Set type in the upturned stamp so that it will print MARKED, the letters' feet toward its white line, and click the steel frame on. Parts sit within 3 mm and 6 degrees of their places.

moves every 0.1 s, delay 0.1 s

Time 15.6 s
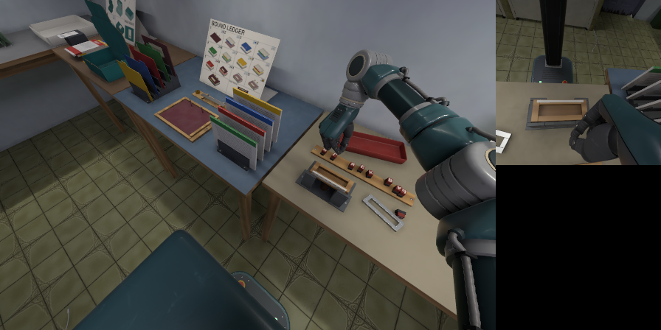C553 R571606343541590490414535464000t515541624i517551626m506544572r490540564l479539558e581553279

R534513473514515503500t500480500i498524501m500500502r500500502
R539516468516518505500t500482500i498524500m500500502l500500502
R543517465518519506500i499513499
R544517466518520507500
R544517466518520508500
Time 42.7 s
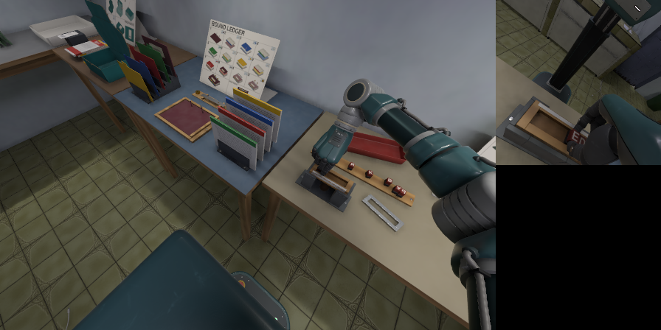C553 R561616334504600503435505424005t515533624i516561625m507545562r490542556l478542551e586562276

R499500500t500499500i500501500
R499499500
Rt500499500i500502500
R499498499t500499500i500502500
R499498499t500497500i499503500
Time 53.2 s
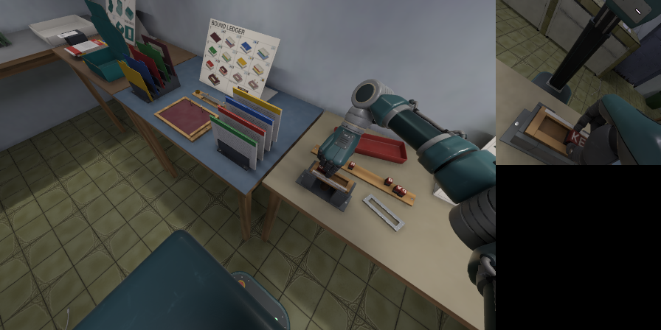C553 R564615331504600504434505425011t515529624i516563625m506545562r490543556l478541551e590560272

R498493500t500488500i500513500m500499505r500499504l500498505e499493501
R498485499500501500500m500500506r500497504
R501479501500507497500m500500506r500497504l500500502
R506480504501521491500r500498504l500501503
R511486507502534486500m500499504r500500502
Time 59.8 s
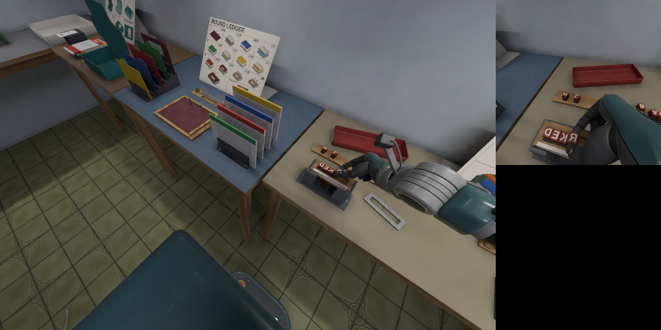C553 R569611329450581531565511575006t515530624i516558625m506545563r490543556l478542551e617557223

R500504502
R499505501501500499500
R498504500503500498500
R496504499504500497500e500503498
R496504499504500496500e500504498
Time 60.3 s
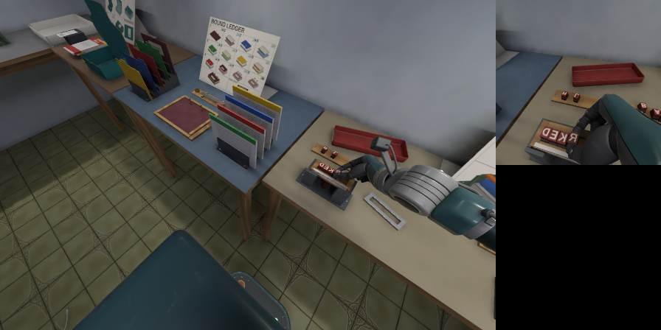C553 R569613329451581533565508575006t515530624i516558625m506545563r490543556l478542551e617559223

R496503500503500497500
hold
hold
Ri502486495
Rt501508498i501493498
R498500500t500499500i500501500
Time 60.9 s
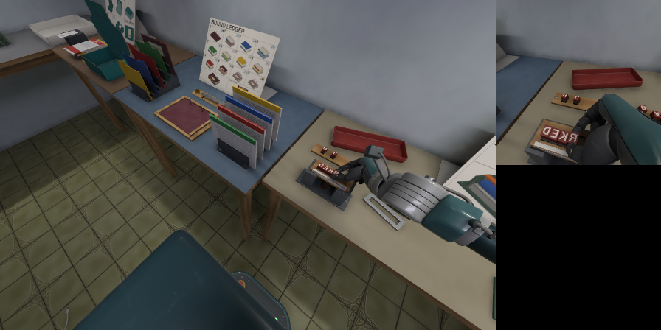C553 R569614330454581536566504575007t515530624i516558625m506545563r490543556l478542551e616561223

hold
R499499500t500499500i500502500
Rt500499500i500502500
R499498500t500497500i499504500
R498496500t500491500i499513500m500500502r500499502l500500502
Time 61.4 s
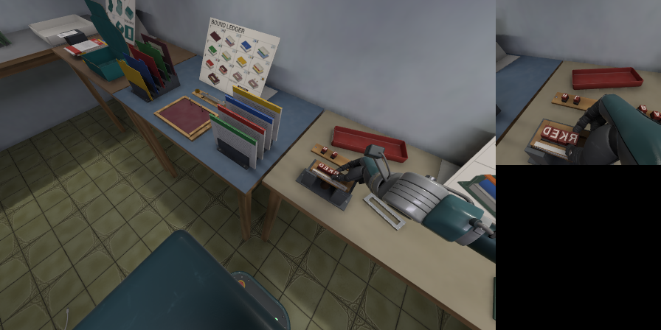C553 R569614330454581536566504575011t515527625i516560625m506545563r490543556l478542551e616560223

R498493499t500487500i499517500m500499507r500498506l501498505
R499486499t500491500m500499505r500498504l501497505
R503478500499500498500t500496500m500500506r500498507l500499504
R519479500496500493500m500500506l500500502
R536484499493500489500r500499505l500500502
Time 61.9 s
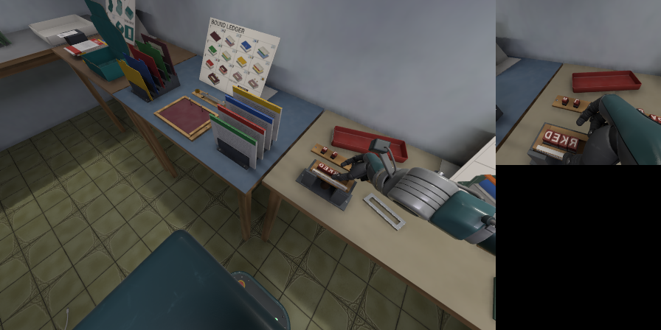C553 R572607329457584534566503575030t515516625i515578625m507544571r490540564l478540556e617555223

R549493497491500486500r500500502
R552499497491499486500l500500502e500480495
R553503498490499486500
R553505498490499486500l500500501
R551512498489499486500
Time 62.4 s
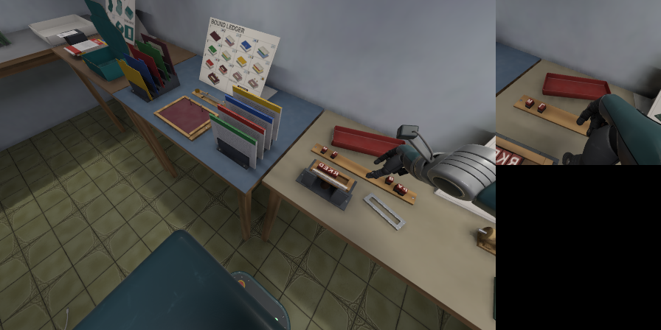C553 R599606328478596519565500576030t515516625i515578625m506544574r490540566l478540559e617546221

R548520498489499486500
R543529498489499487500l501499501e498502514
R537534498489499488500e497504518
R530529499493500491500
R521522499497500495500
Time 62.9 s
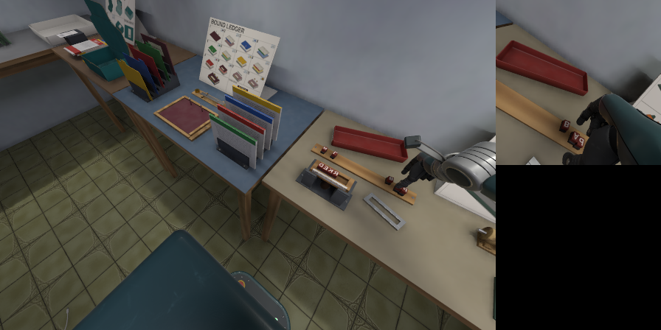C553 R620619326497600501564501577030t515516625i515578625m506544574r490540566l479539560e616547227

R511512498
hold
R499499500
hold
hold
hold
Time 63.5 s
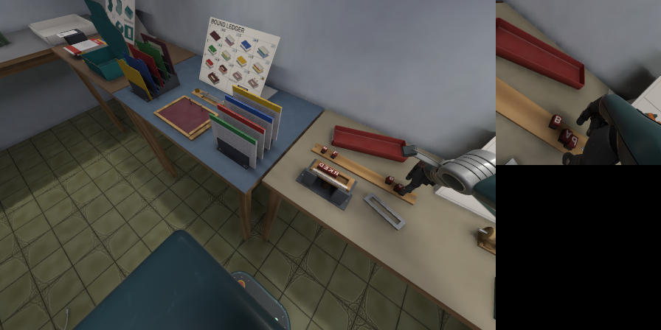C553 R625624326500600500564500577030t515516625i515578625m506544574r490540566l479539560e616549228

R498499500
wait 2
R500506504t500505500i500495500
R502514507
R501518506t500505500i500495500
R500515502t500505500i500495500
R499509500t500505500i500495500
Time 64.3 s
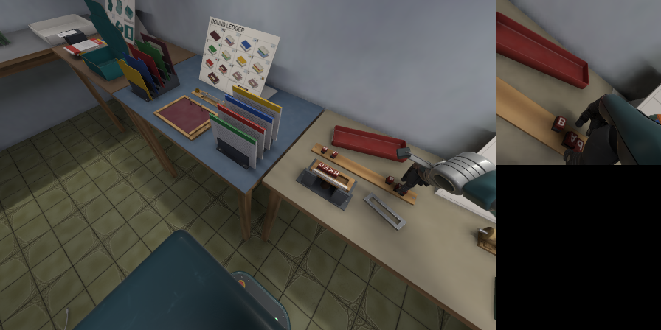C553 R626630328500600500564500577020t515522625i515571625m507544574r490540566l479539560e615552230

R498505499t500505500i500495500m500500501
R498501500t500505500i500495500
Rt500505500i500495500
R499499500t500505500i500495500
Rt500505500i501495500
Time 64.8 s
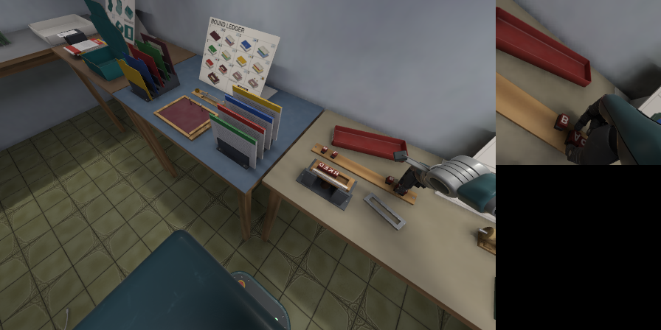C553 R626631328500600500564500577010t515529625i515565625m507544574r490540566l479539560e615553231

Rt500505500i501495500
R499497500t500505500i501495500
R499486500499499500500t500504499i500496499m500500499
R498473500497496499500t501510496i501490496m500500497r500500498l500500498
R497463502489485496500t501517494i502484494r500500497e497474508
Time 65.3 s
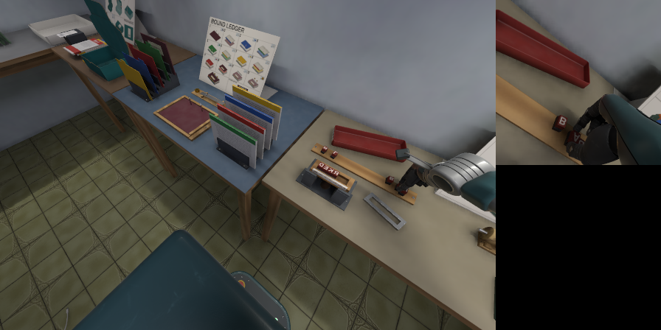C553 R626626328500600498562501578006t515532625i516562626m507544574r490540565l479539559e615551230

R495462503480474494500i503484494m500500497l501500497
R492465505476468494500t502517494m500500497r500500497
R488471503476466495500m500500497r500500497l501501497
R484475502478464497500i502484494m500500497
R480479501479463498500m500500497r500500497l500500498
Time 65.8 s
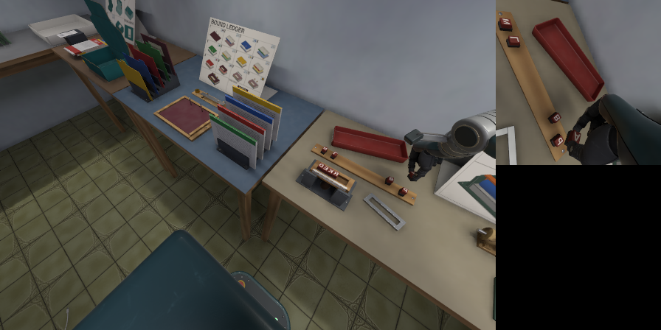C553 R622609328522591465509534593004t515533624i516561625m507544569r490540561l479540555e611540241

R477484500480462500500m500500497r500500497l500500498
R474489500481462501500e487495524
R473493499483461503500m500500497r500501498l500501498
R473495499484461504500
R474497498486461506500
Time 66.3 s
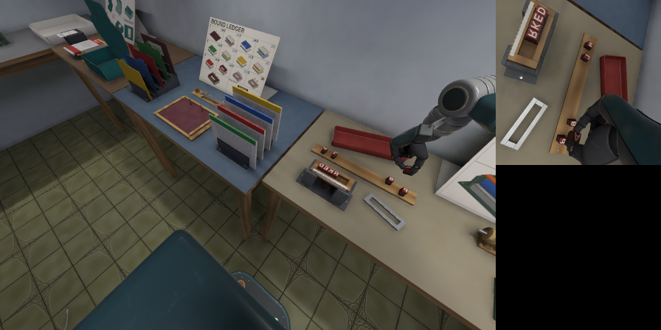C553 R611604328544581460455558568005t516533624i515561625m507544565r491540558l479540552e605538252

R474500498487461508500m500501498r499501499l500501499
R475500497488461510500e491508517
R474500498489461511500e490506516
R475499497491461513500r500501499l500501499e491506515
R474499497492461514500
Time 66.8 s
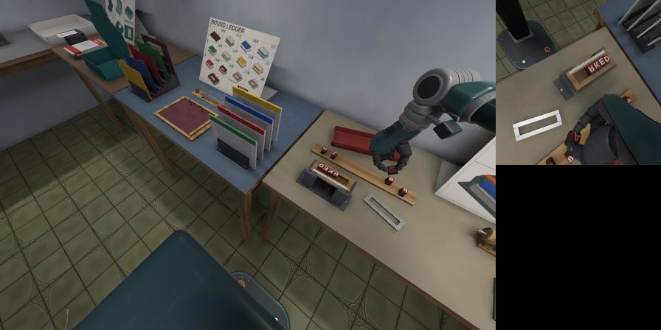C553 R598604327550584481414552503005t516533624i515561625m507545563r490542556l478542551e601542259

R475498497494462516500
R474499497495462518500
R474500497496463519500e493511510
R472500498497464520500e491508512
R469500498498465522500
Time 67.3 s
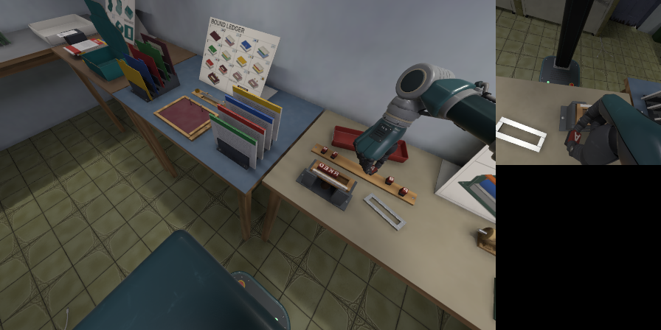C553 R585604327529596500419525447005t516533624i515561625m507545563r490542556l478542551e598546264

R467502498500467522500
R470507498500478516500
R475509499500490508500
R484506499500497503500
R493502499
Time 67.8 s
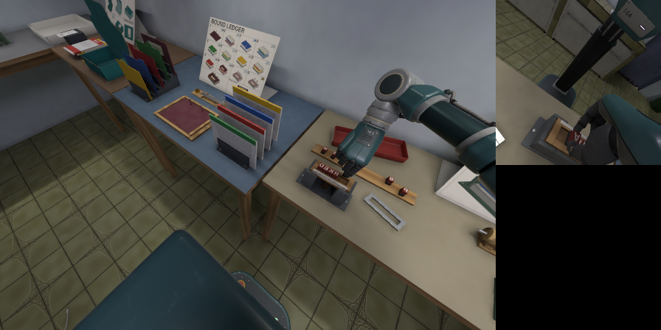C553 R571607326505600506437508423005t516533624i515561625m507545563r490542556l478542551e596552267

R498500499
hold
hold
R499502499501500499500
R499504499502501498500
R499506498502501498500
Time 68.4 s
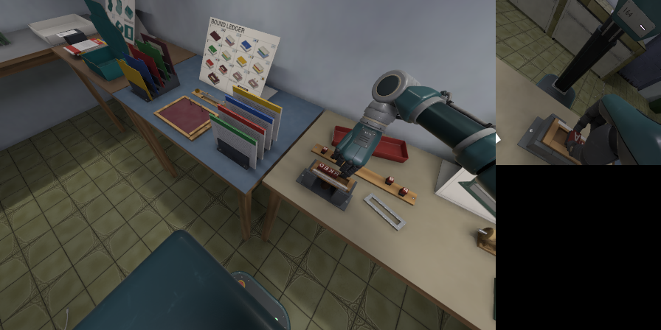C553 R571608326506600507437509423005t516533624i515561625m507545563r490542556l478542551e596552266

R499506498502501499500
R498506498502500499500
R497505499
R497505499
R497504498
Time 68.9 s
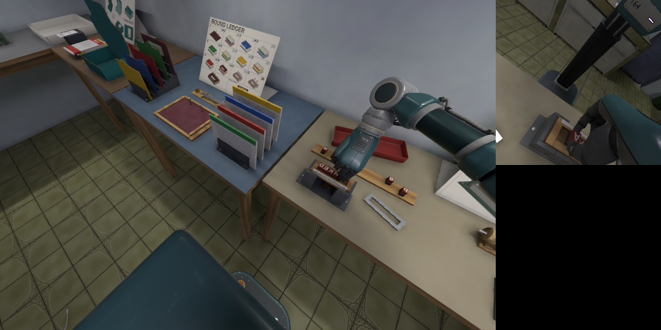C553 R571611326507599510436512424005t516533624i515561625m507545563r490542556l478542551e597554265

R497504498499500500500
R498504500498500502500
R499504502497500503500e494502507
R499504502496500503500
R498503502497500502500
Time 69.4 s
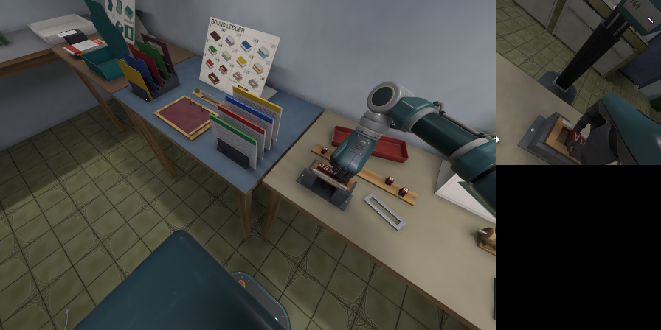C553 R570613326504600506436508423005t516533624i515561625m507545563r490542556l478542551e596555266

hold
hold
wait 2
R499500500t501510497i502490497r500501500
R499499500t500502500i500498500r500501500
Rt500499500i500501500r500499500
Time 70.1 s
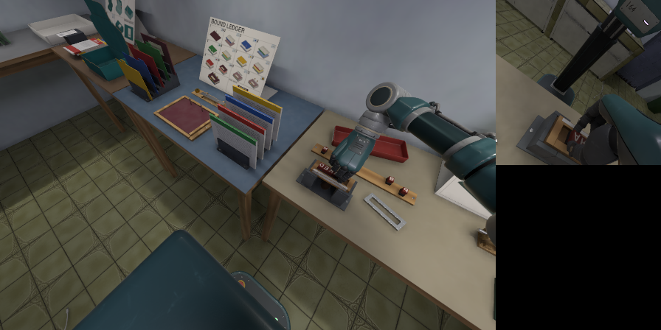C553 R570614326503600504436505423006t516533624i516561625m507545563r490542556l478542551e595555267

R499498499t500499500i499501500r500499500
Rt500498500i500502500
R499498500t500498500i500502500
R499497500t500492500i500508500m500499503r500499502l500499502
R498494500t500487500i500513500m500498504r500499506l500499503
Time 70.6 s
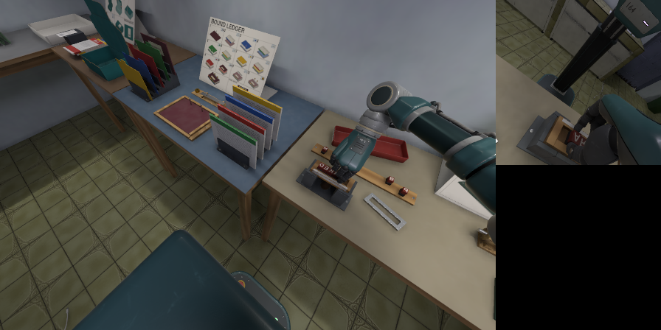C553 R570613326503600504436505423010t515529624i515564625m507545563r490542556l478542551e595555267

R498486500500502499500t500488500i500512500m499499508l501498506
R498479501500506497500m499499507l500499503
R498479507500518491500m500500506r500500502l501498504
R498485514501530484500m500500504r500500502l501499503e497482503
R498493520501538481500t500499500l501499503e494482505
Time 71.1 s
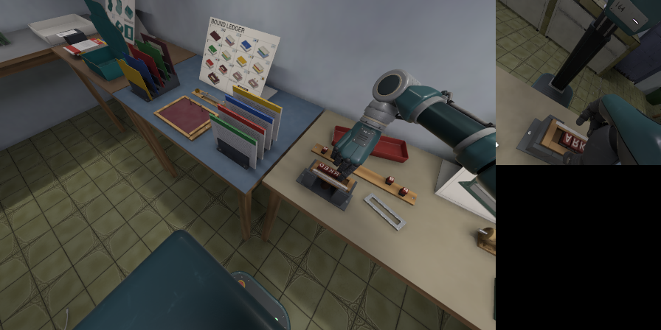C553 R571606328512599503424511435029t515517624i515577625m506543572r490540562l479539557e595549267

R498498521502541482500r500500502l500500502
R499502520503542485500r500500502
R500502519504542488500
R501501519505543490500e499491500
R501501518506543492500
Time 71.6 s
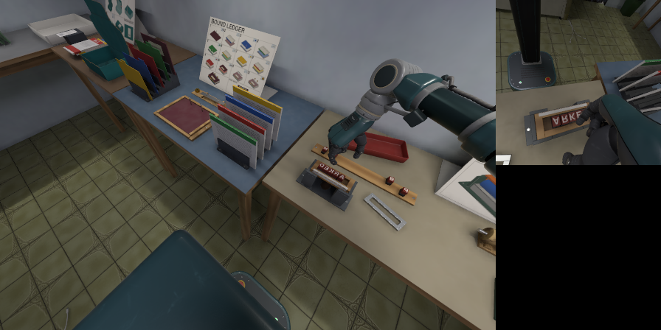C553 R572605339536592485408538509029t515516624i515577625m506543574r490540565l479539559e594544268

R501502517506543494500r500500501
R502503516507544497500
R503503516508544499500e505493493
R503503516509543501500e505491492
R504503515510543504500e507492490
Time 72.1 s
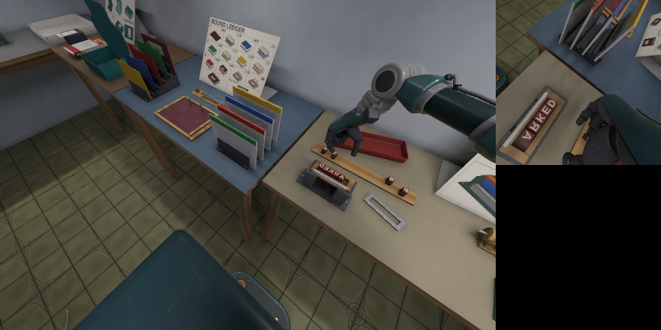C553 R573607346526593472439538569029t515516624i515577625m506543574r490540566l479539559e595540266

R504505514511543506500
R504506512512542508500
R503508512513541510500
R503509511514541513500
R503511510515540515500e507498490
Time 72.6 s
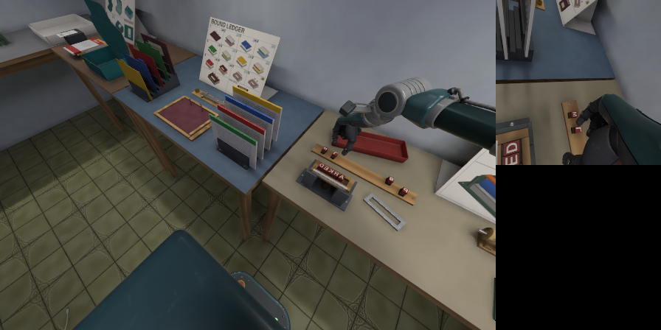C553 R574610354494599484501516599029t515516624i515577625m506543574r490540566l479539559e600538259

R503513509515538516500e508505490
R501515509516535518500e513530488
R501518509517534520500e517553482
R503521509518533521500
R503522511514524516500
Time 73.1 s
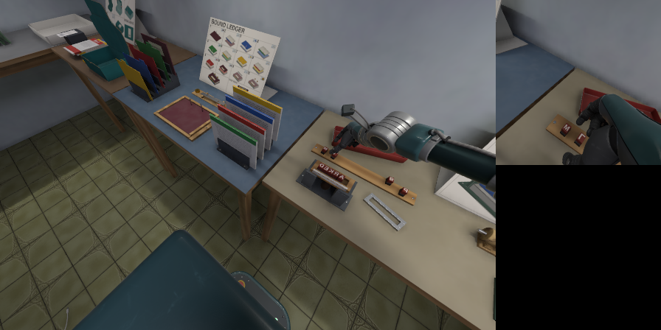C553 R575618361463588530563500577029t515516624i515577625m506543574r490540566l479539559e606554252

R501522512508513509500
R499515510503506503500
hold
R499500500
hold
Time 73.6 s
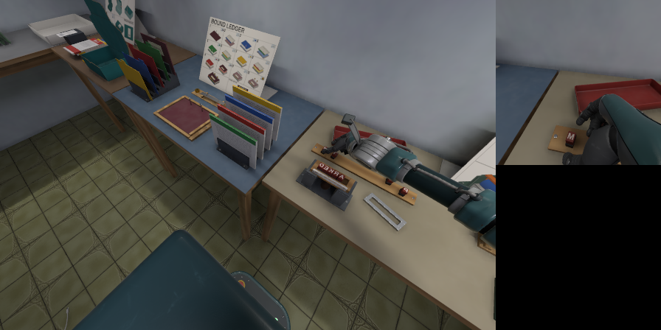C553 R576624365460582541572501569029t515516624i515577625m506543574r490540566l479539559e605564253

hold
R499500500
hold
R499500500
hold
R499500500
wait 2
R498506506501498500500t500505500i500495500e496501506
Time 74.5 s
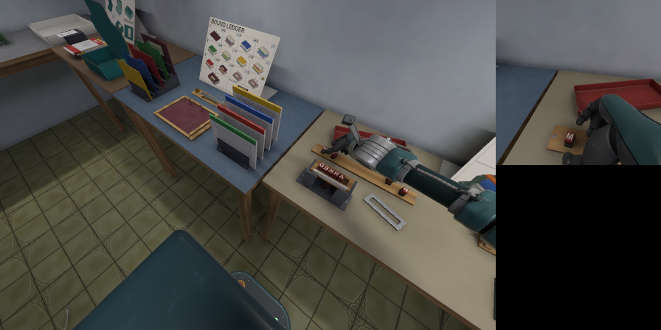C553 R576624365461582541573501569029t515516624i515577625m506543574r490540566l479539559e605564253

R497513512501497500500
R497517511t500505500i500495500
R498516506t500504500i500495500
R499510501t500504500i500495500
R498505499t500504500i500495500
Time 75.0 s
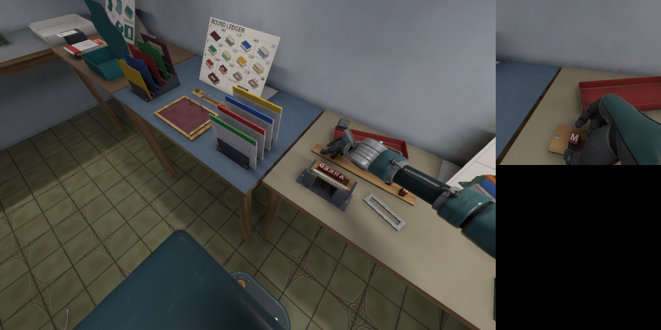C553 R576632369459582540571500571019t515522624i515570626m506543574r490540566l479539559e602568256

Rt500504500i500495500
Rt500504500i500495500
Rt500504500i500495500
Rt500505500i500495500
Rt500505500i500494500
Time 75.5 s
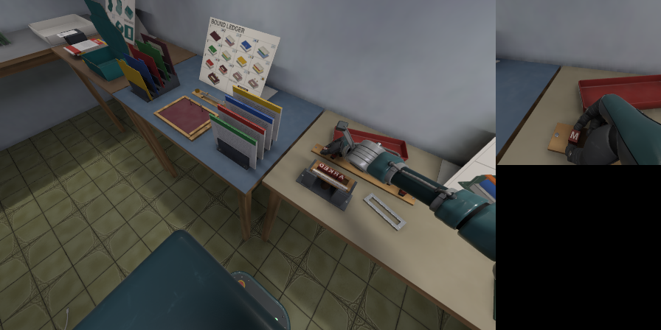C553 R575632369459582540571500571009t515529624i516562626m506543574r490540566l479539559e602568256

R499497500t499505500i500494500
R499486500t500501500i500498500
R499472500500499500500t500507498i501493497m500500499r500500499l500500499e504479500
R499457498500498501500t502513496i503487495m500500497r500500497l500500497
R499451493499498501500t502518494i503483493l501500497
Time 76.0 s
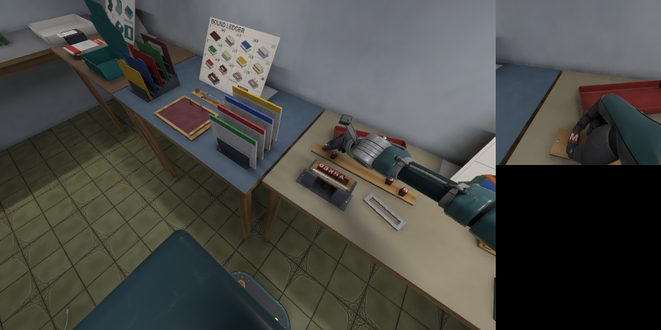C553 R575622369458582540570500572006t515530624i516560625m506543573r490540565l478539558e604561255

R499453481499497501500m500500497r500500497
R498460469499497501500i502483494m500500497r500500497l501501498
R499474457499497501500m500500497l501500498
R498487450499497501500t502517495m500500497r500500497l500500498e518487458
R498497446498497502500m500500497r500500497l500500498e516491456
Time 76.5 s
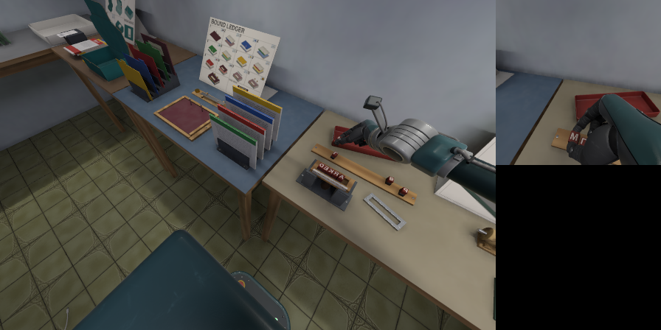C553 R576605352456581537567502574005t515531624i516559625m506544568r491540561l479539555e612550240

R497500446498497502500e514495454
R497503447499496502500m500500497r499501497l500501498e511499453
R497505449499496501500
R497508458m500500497l500501498
R498509471
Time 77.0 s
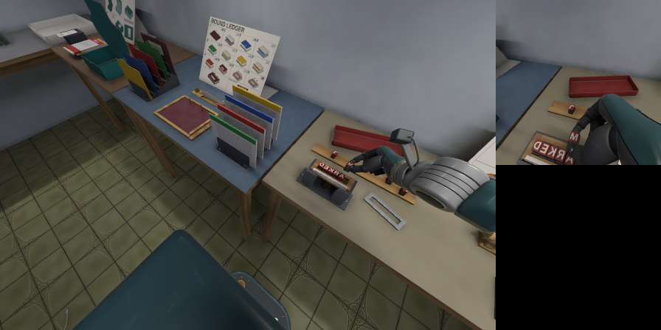C553 R575606325452581534563505578005t515531624i516559625m506544564r490541557l479541552e617549218

R498509485m500501498r500501499l500501499
hold
hold
Rr500501499
R499500499499500500500
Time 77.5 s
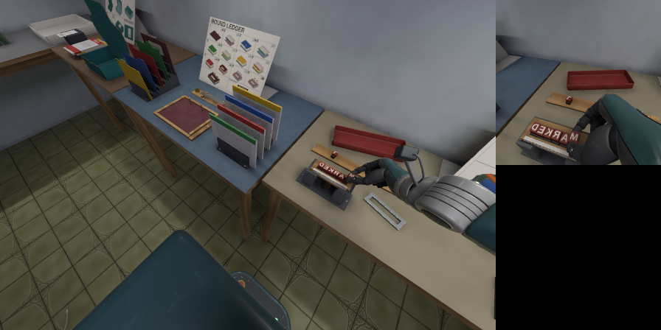C553 R575608323452581533563505578006t515531624i516559625m506545563r490542556l478542551e618551214

R499502500498501501500
R499504501497502502500
R498505502496503503500
R498505503497503502500
R498505503498501501500
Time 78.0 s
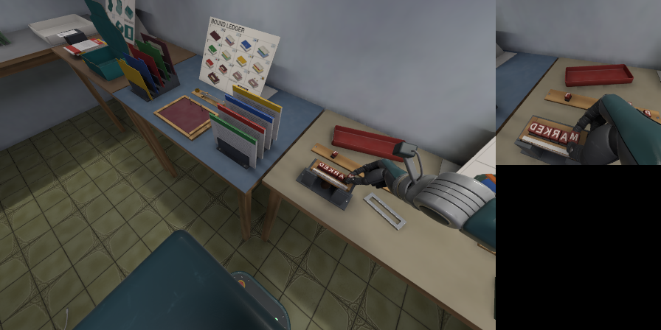C553 R575610323450581531565511575006t515531624i516559625m506545563r490542556l478542551e618550216

R498505503
R499504503
R500504502
R499504501502500499500
R498505499503500498500
